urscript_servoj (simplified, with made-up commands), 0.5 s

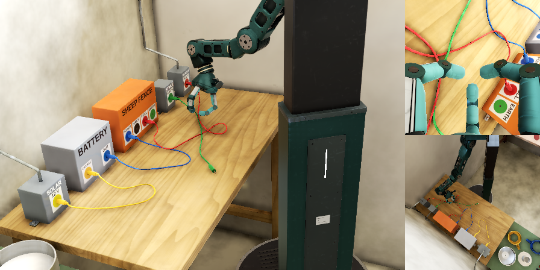R joints -41 26 53 10 -111 -50, 288 329 76, -44 47 -77, 26 88 39, 25, tips 0 -21 136, 18 10 137, -18 11 136. Torso joints 817. Base. Camera -1497 538 983, 87 -11 -49, -16 -98 -6
servoj([-0.7148, 0.4557, 0.9333, 0.1798, -1.9310, -0.8712])
rq_move(211)
set_thumb([0.000, -0.021, 0.136])
set_index([0.018, 0.010, 0.137])
set_middle([-0.018, 0.011, 0.136])
set_torso([0.817])
set_base([0.000, 0.000, 0.0000])

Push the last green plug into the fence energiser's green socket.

servoj([-0.9475, 0.4638, 0.8478, 0.0743, -1.9286, -1.0321])
set_base([0.000, 0.000, 0.0006])
